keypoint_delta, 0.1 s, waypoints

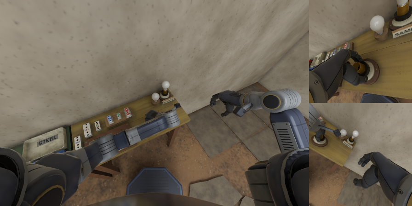R 307 495 304, 0 100 0, -42 0 91, 50, tips 15 14 124, 24 79 125, 6 79 126, -10 40 66, -21 39 60. L -3 689 331, -1 100 0, 75 0 -66, 47, tips 15 -14 124, 24 -76 125, 7 -76 125, -10 -41 66, -21 -39 59. Base. Head 0 55. Camera 738, 0 83 56, 100 0 0

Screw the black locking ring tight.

R500500500502500496498499504t500500500i500500500m499500499r500501499l501500499 L500500500481499504518499495t501485498i499506499m499506498r500500497l500500498 B500500500 E501500
